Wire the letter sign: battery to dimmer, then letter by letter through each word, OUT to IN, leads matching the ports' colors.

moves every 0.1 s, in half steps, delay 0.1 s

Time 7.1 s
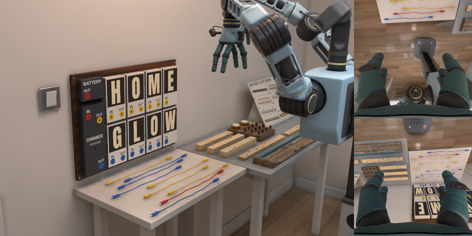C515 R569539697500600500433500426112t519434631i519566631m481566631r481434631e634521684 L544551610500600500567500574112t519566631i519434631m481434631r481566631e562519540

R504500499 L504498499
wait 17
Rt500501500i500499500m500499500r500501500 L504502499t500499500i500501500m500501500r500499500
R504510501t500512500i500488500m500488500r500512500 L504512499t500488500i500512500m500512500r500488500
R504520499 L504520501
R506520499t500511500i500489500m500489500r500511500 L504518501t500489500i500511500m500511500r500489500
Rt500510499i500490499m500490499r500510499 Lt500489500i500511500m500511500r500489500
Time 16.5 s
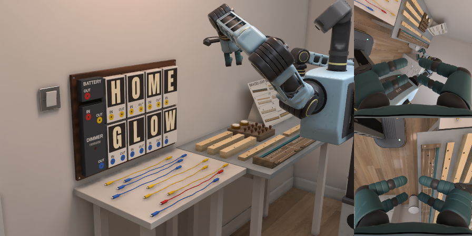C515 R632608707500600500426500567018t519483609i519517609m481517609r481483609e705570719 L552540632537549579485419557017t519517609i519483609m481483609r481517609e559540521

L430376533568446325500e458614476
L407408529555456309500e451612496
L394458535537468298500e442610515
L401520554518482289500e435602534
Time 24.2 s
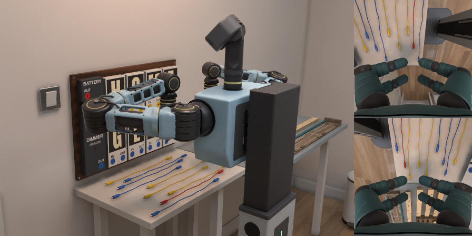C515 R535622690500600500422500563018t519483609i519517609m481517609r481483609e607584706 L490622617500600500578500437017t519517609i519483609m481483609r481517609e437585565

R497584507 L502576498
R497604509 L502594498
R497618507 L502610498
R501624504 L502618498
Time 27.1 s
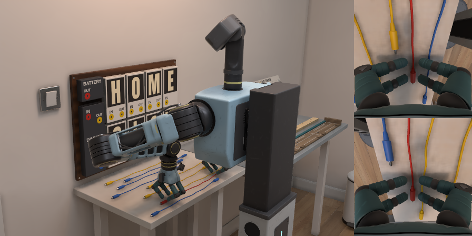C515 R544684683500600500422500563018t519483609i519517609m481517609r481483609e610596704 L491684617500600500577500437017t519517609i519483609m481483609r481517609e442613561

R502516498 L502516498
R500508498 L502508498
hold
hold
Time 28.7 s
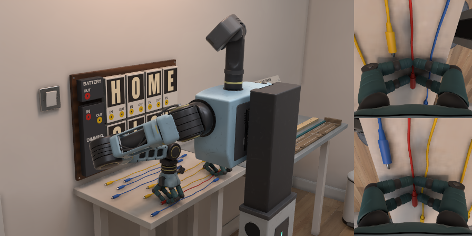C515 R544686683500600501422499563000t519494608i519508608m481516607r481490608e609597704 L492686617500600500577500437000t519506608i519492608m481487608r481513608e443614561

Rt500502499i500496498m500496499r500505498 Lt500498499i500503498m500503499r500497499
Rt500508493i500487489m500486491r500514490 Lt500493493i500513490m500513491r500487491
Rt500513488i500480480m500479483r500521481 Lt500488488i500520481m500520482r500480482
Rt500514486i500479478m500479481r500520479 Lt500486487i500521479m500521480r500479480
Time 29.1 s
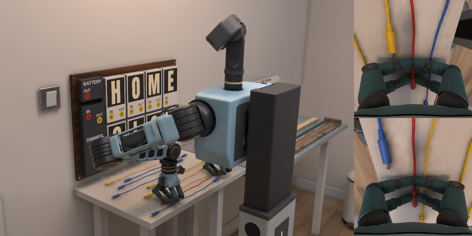C515 R544686683500600500422499563000t519496607i519507607m481513606r481492607e609597704 L492686617500600500577500437000t519505607i519494607m481489606r481510606e443614561

R502504498t500513488i500480480m500481483r500519481 L500506498m500520482r500481482
R502496498 L500496498i500519481
R502482498m500481484 L500484498r500481483
R502460498 L500460498
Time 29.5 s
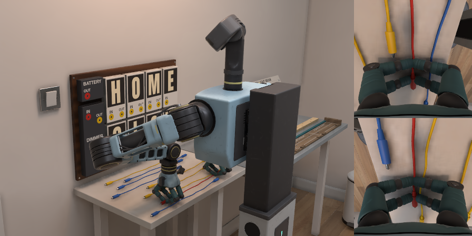C515 R544686683500600501422500563000t519496607i519506607m481512605r481493607e609597704 L491686617500600500577500437000t519504607i519495606m481490606r481510606e443614561

R502444498t500512489i500481482m500483486r500518483 L502444498e490474502
R502454498t500510491i500483485m500485488r500516485 L502454498i500519481r500481482e490476502
R500474498t500509493i500485488m500487491r500514488
Rt500507495i500487491m500490494r500512491 L500492498
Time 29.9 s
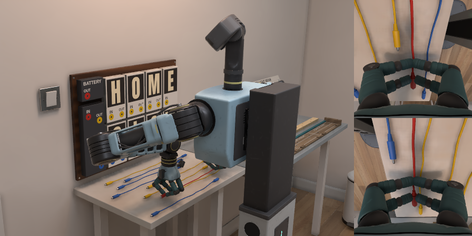C515 R544678683500600501422500563000t519496607i519506607m481512606r481492607e612594703 L492678617500600500578500437000t519504607i519495606m481490607r481510606e441610561

Rt500506496i500490493m500492495r500510493
Rt500504497i500492495m500494497r500507495
Rt500503499i500495497m500497499r500505497
R502500498t500502500i500497499m500499500r500503499
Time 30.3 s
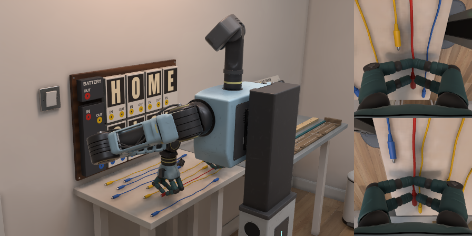C515 R544678683500600500422500563000t519495608i519507608m481513607r481492608e612594703 L492678617500600500577500437000t519504607i519495606m481490607r481510606e441610561

R502516498t500502499r500503498
R502534498
R500542498
R502538498i500496497
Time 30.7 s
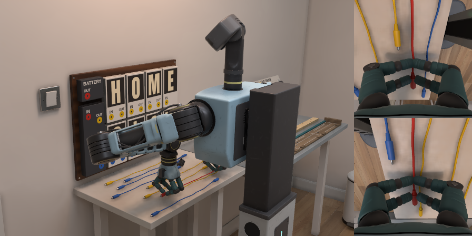C515 R544682683500600500422500563000t519495609i519507609m481514608r481491609e610595704 L492678617500600500577500437000t519504607i519495606m481490607r481510606e441610561

R500524498t500499499i500499498m500499499r500501498
Rt500491500i500507499m500503500r500494500
Rt500486500i500513500m500507501r500488500
R502500498t500485501i500514501m500508501r500487501
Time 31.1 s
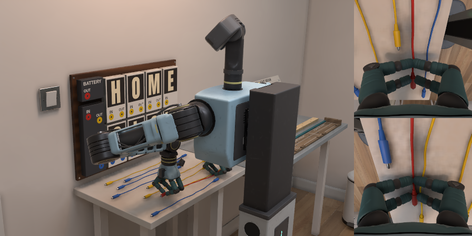C515 R544685683500600500422500563008t519488609i519512608m481516608r481487609e609597704 L492678617500600500577500437000t519504607i519495606m481490607r481510606e441610561

Rt500490500m500507501
Ri500505500m500506501r500495500
hold
hold
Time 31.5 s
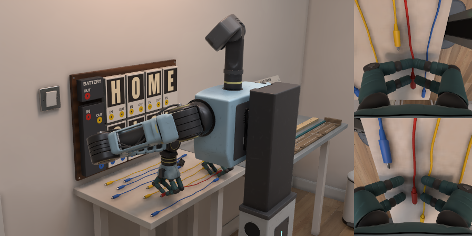C515 R544685683500600501422500563027t519478609i519521609m481522609r481478609e609597704 L492678617500600500577500437000t519504607i519495606m481490607r481510606e441610561

R500494498
R500486498t500503500i500496500m500499501r500504500
R500474498t500505500m500496500r500505500
R500466498i500496500m500495500
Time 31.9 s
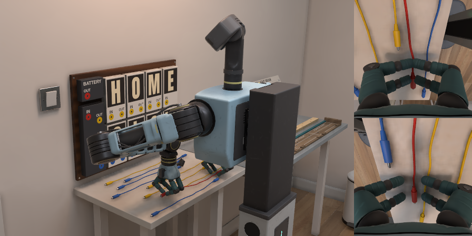C515 R544683683500600500422500563023t519480609i519519609m481522609r481480609e610596704 L491678617500600500577500437000t519504607i519495606m481490607r481510606e441610561

R502464498m500495500
R502468498t500502499i500496498m500496498r500504498
R502478498t500501500i500499500m500498500r500501500
R500488498
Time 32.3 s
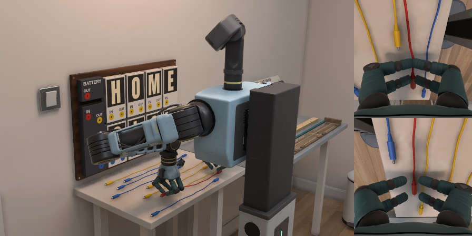C515 R544678683500600500422500563017t519483608i519516608m481517608r481484608e612594703 L492678617500600500577500437000t519504607i519495606m481490607r481510606e441610561

Ri500501501r500499501
hold
hold
R497508494498494500500
R495518493498490500500
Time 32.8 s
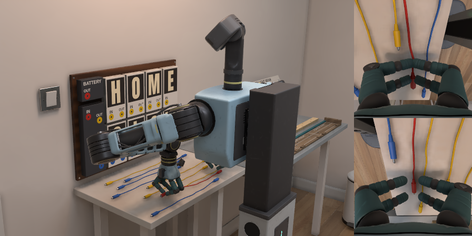C515 R544677683500600500422500563017t519483609i519517609m481517609r481483609e611594703 L492678617500600500577500437000t519504607i519495606m481490607r481510606e441610561

R495526493
R497528496
R498528498
R500528498
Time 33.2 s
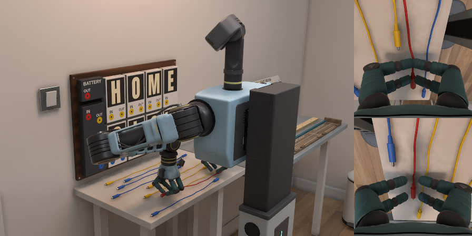C515 R543682682500600499420500559017t519483609i519517609m481517609r481483609e609596704 L491678617500600500577500437000t519504607i519495606m481490607r481510606e441610561

R499528496
R502524498
R502514498
Rt500505501i500496501m500496501r500504501
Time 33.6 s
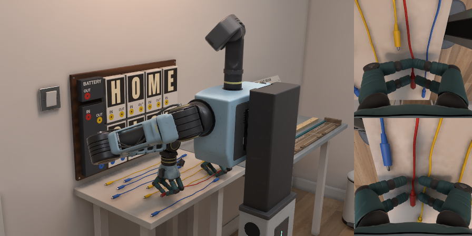C515 R543686682500600500420500559017t519484608i519516608m481517608r481483608e608598705 L492678617500600500577500437000t519504607i519495606m481490607r481510606e441610561

Rt500504501i500496501r500504501
Rt500504501i500496501r500504501
R502510500t500504501i500496501m500496501r500504501
Rt500504501i500496501m500496501r500504501
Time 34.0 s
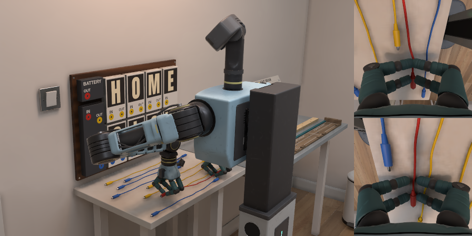C515 R543686682500600500419500559008t519488608i519512608m481513608r481487608e608598705 L492678617500600500577500437000t519504607i519495606m481490607r481510606e441610561

Rt500504501i500496501m500501501r500499501
Rt500504501i500496501
Rt500504501i500496501
Rt500504501i500496501
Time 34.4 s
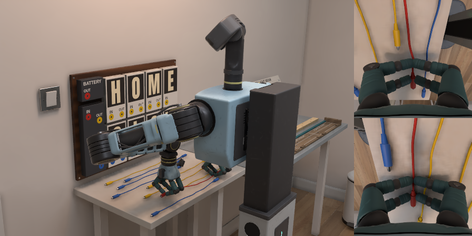C515 R543686682500600500419500559000t519493608i519508608m481513608r481488608e608598705 L492678617500600500577500437000t519504607i519495606m481490607r481510606e441610561

Rt500504501
Rt500502499i500496498m500497499r500503499
Rt500508493i500487490m500487491r500513491
Rt500512488i500480481m500480482r500520482
Rt500514486i500479478m500479480r500521480
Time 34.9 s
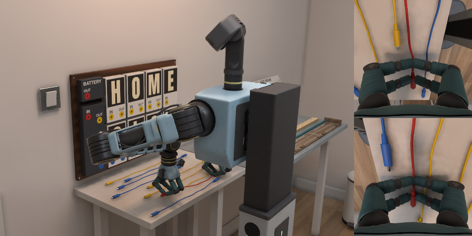C515 R543686682500600499419500559000t519495607i519507607m481511607r481490607e608598705 L491678617500600500577500437000t519504607i519495606m481490607r481510606e441610561

R502506500t500513488i500480480m500480482r500520482
R502496500m500481483
R502482500i500481481
R502460500
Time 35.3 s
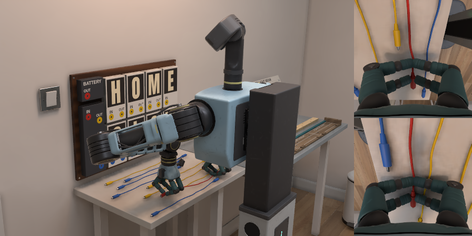C515 R543686682500600500420500559000t519496606i519506607m481510606r481490606e608598704 L491678617500600500577500437000t519504607i519495606m481490607r481510606e441610561

R502444498m500481482
R501454496
R501474496
hold
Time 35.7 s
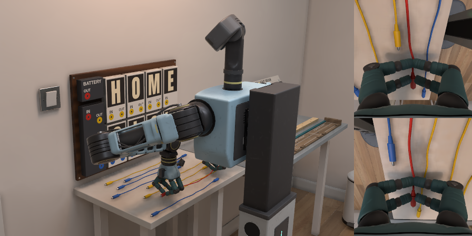C515 R543678682500600500420500559000t519496606i519506607m481510607r481491607e611595704 L492678617500600500577500437000t519504607i519495606m481490607r481510606e441610561

hold
hold
hold
R478492503501492504500 L492488501500508500500
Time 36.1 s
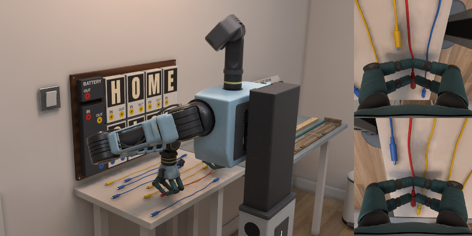C515 R543678682500600499420500559000t519496606i519506607m481510607r481491607e611595704 L492678617500600500577500437000t519504607i519495606m481490607r481510606e441610561

R455482507499484508500 L481474507500516500500
R432468506500476512500e462502518 L468458513502526500500
R421454500500468514500e458504519 L460446516500534500500
R418438493500464516500e456498519 L452436518500540500500
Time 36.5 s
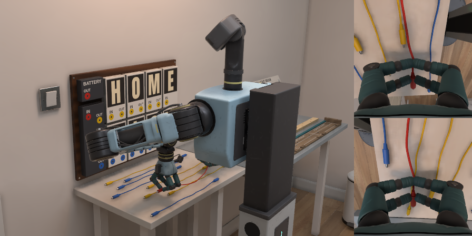C515 R533673683494600499413495549000t519496606i519506607m481510607r481491607e606595706 L487672619500600500568500427000t519504607i519495606m481490607r481510606e440606560

R420428482499460518500 L448430518500542502500
R423420475497458521500 L448426518500544502500
R427416471497456521500 L450420516500546502500
R432412466499456520500 L455410511500546502500
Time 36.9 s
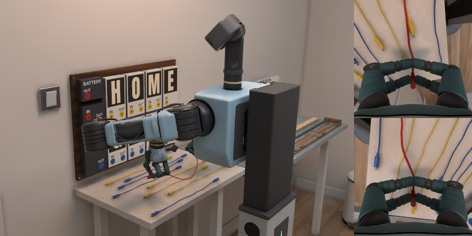C515 R519660680484599495405486526000t519496606i519506607m481510607r481491607e599594709 L478659623499600500547501412000t519504607i519495606m481490607r481510606e437597558

R437412461499456520500 L460402504500546500500
R441412459497456521500 L465394499500546500500
R445412456497456521500 L471388494500546500500e496444486
R447410456497458521500 L472384492500546502500
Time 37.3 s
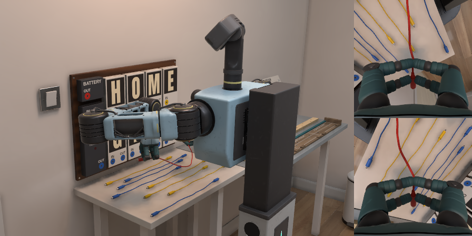C515 R508645673475596489403474501000t519496606i519506607m481510607r481491607e592593711 L471641623500600501521501402000t519504607i519495606m481490607r481510606e436589555

R447410456497458521500 L474384492498546502500
R447412456499458520500 L472384492498546502500
R447412456499456520500e444480507 L472384492498546500500
R447412456497456521500e448478506 L470384492498546500500
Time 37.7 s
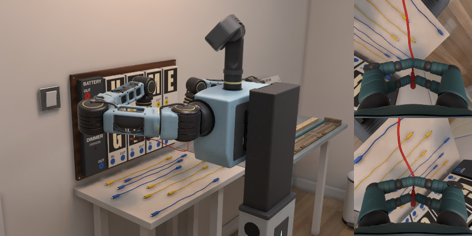C515 R499629665467592480410463477000t519496606i519506607m481510607r481491607e583590712 L466621622499600501493501400000t519504607i519495606m481490607r481510606e436580553

R447412456497456521500 L470384492498546500500e509436495
R447412458497458523500 L471386494500546502500e513426492
R445416460497458521500 L469388497500544502500e519418489
R441424473497460521500 L460400504500542502500e521424495
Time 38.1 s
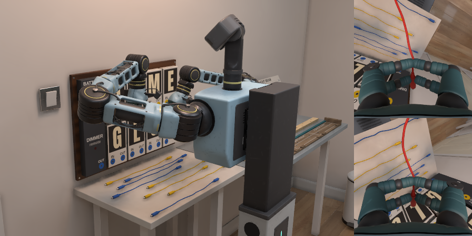C515 R489614658463588470424453456000t519496606i519506607m481510607r481491607e573586712 L461601621499600501466501406000t519504607i519495606m481490607r481510606e438568551

R433436488499464518500 L450416516500538502500e521436505
R425456512498470514500 L433442535500532502500e516458524
R414472534500476512500 L419466551500526502500e514468538
R407488551500480510500 L407486565500522502500e512478553
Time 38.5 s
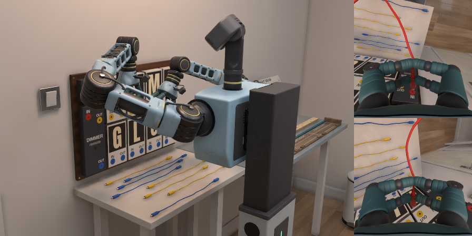C515 R476605658462584461439446442000t519496606i519506607m481510607r481491607e562585710 L450590626499600501448501415000t519504607i519495606m481490607r481510606e441559554

R406496561500482510500 L402498572500518502500e512488565
R414500560500486510500 L406504569500516502500e511500571
R425500552499490508500 L418506559501514504500e512504567
R451502534501494506500 L447504539
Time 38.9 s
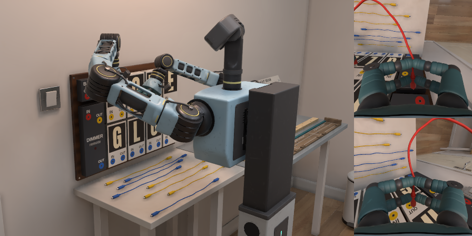C515 R460605668463582457448443437000t519496606i519506607m481510607r481491607e552586707 L433589638500600501439500421000t519504607i519495607m481490607r481510606e443558565

L476502518503504504500
R497500505
hold
hold
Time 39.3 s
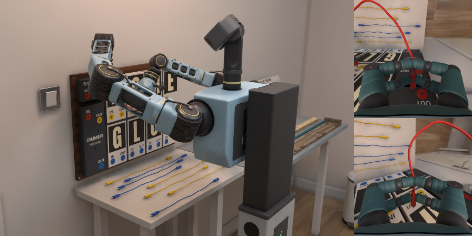C515 R457605670462582457449442436000t519496606i519506607m481510607r481491607e549586706 L430590641499600502437500422000t519504607i519495607m481490607r481510606e444558568

hold
hold
hold
L502500500
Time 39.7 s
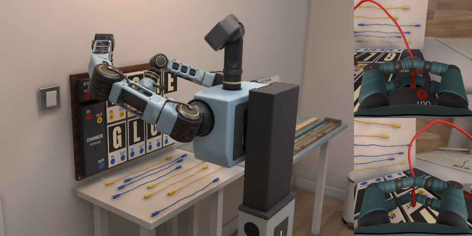C515 R457605670462582457449442436000t519496606i519506607m481510607r481491607e550586706 L430590641498600502438500422000t519504607i519495607m481490607r481510606e444558568

R504500499
R502500500
hold
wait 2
L493502491500502500500
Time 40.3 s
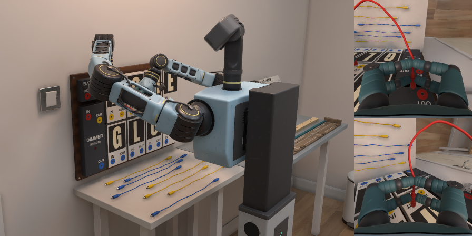C515 R457605671462582457449442436000t519496606i519506607m481510607r481491607e550586706 L430590641498600502438500422000t519504607i519495607m481490607r481510606e444558568

L483504484500504500500
L473506482500504500500
L469506485500504500500
L472504492
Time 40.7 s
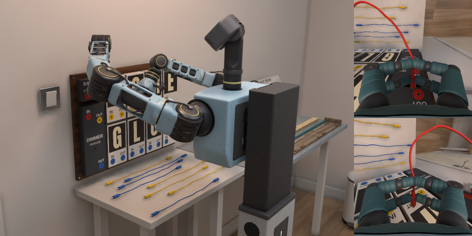C515 R457605670462582457449442436000t519496606i519506607m481510607r481491607e550586706 L426591639499600502436501423000t519504607i519495607m481490607r481510606e443559566

L478502499
L485500506
L487500508
L487498510501500504500
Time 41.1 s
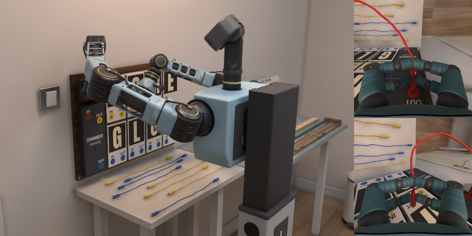C515 R457605671462582457449442436000t519496606i519506607m481510607r481491607e550586706 L422591639499600502435501424000t519504607i519495607m481490607r481510606e443560568

L487498510
L487500510503500504500
L487502510503500504500
L484502513503500504500
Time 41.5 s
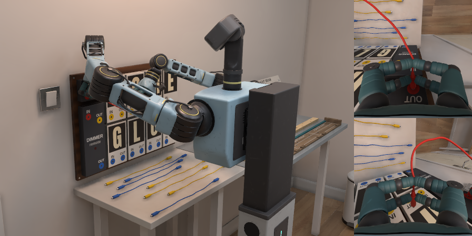C515 R458605670462582457449442436000t519496606i519506607m481510607r481491607e550586706 L420591641497600502435500424000t519504607i519495607m481490607r481510606e444560570

L482502515503500504500
L484502513
L487502510
hold
